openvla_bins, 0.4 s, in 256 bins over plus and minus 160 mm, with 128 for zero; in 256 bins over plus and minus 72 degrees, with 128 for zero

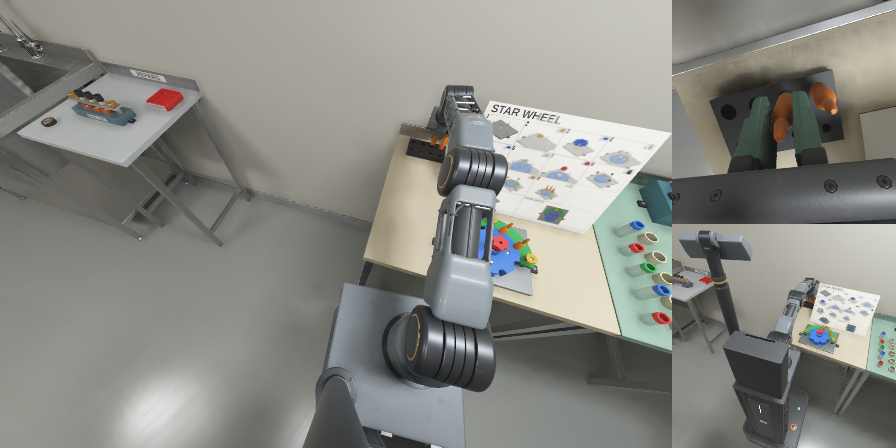R 371 -330 833, 17 12 98, 92 35 -20, 17. Base. Head 12 60. Camera 638, 0 -50 -87

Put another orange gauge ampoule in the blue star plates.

112 141 68 123 132 154 28 128 128 128 128 128
